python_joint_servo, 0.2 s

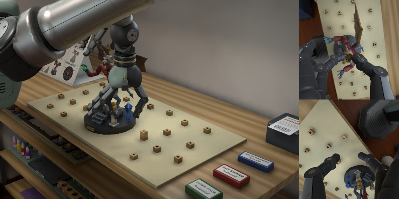R joints 131 46 -126 137 -67 16 31, 381 -216 157, -1 0 -100, -82 57 1, 40, tips 0 -30 145, 23 102 129, 0 28 147, -23 102 130. L joints 138 -10 -120 88 -80 44 -23, 490 8 290, 8 34 -94, 97 -24 -1, 11, tips 0 14 144, 23 -78 145, 0 -14 146, -23 -84 143. Torso joints 712. Base. Camera -264 -1044 638, 61 69 -39, 75 -66 0
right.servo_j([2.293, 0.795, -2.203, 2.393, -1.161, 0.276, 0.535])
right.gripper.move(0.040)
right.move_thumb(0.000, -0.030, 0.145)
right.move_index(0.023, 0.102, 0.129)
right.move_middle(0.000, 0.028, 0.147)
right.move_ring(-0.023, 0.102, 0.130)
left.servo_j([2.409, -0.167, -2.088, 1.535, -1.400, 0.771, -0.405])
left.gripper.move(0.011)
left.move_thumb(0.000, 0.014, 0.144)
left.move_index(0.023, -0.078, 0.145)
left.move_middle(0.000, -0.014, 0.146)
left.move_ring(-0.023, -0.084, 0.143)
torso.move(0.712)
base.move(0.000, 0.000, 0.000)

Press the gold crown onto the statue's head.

right.servo_j([2.294, 0.799, -2.204, 2.394, -1.162, 0.275, 0.532])
right.gripper.move(0.039)
right.move_index(0.023, 0.102, 0.130)
left.servo_j([2.376, -0.208, -2.096, 1.457, -1.477, 0.800, -0.480])
left.gripper.move(0.000)
left.move_thumb(0.000, -0.014, 0.126)
left.move_middle(0.000, 0.031, 0.113)
left.move_ring(-0.023, -0.089, 0.140)
